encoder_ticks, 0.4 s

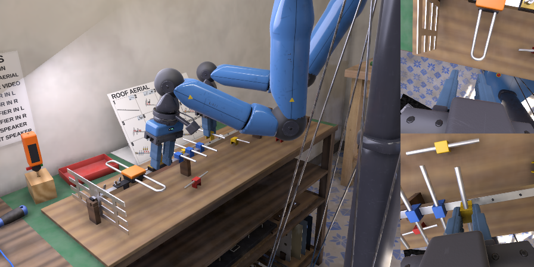R joints -36 21 78 0 -99 36, 472 67 135, 0 -1 -100, -1 -100 1, 19. L joints 43 -9 127 0 -108 -43, 315 432 204, 13 11 -98, 0 -99 -11, 31. Torso joints 829. Base. Camera -416 1012 666, 65 -66 -38, -72 -69 -4
1640,2286,2933,2046,923,2462,19,2536,1948,3488,2053,823,1556,31,829,0,0,2048

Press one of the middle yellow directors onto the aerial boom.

1640,2284,2925,2047,934,2462,0,2535,1993,3378,2050,776,1556,31,829,0,0,2048
